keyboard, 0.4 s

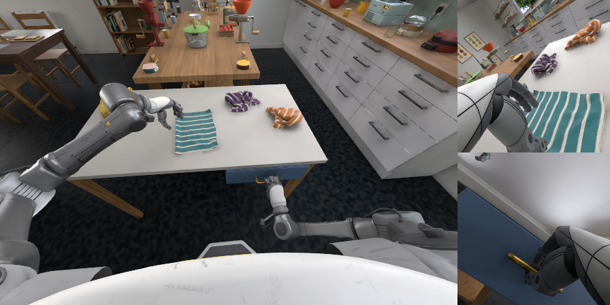R 191 708 350, -8 56 82, -6 -83 56, 0, tips 17 42 133, 21 52 134, 5 49 133, -11 53 130. L -236 449 508, 9 98 15, -50 18 -85, 54, tips 13 -16 134, 25 -86 135, 7 -86 135, -12 -86 131. Base. Camera 1413, 0 80 60, 100 0 0

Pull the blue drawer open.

R> d3 s29
